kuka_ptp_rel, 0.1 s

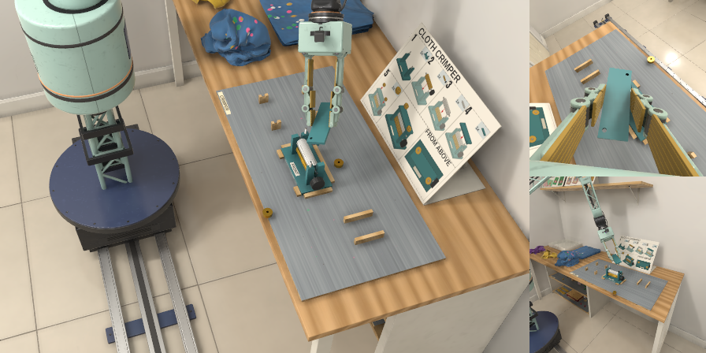R joints 33 48 113 -81 42 -4, 538 -598 190, -25 -63 -74, -74 62 -28, 47. Torso joints 221. Base. Camera -24 -1633 1385, 23 58 -78, 94 -35 2

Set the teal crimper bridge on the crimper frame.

PTP_REL {A1 0.54, A2 -0.03, A3 2.60, A4 -7.61, A5 -0.05, A6 -0.12}
GRIP(37.4)
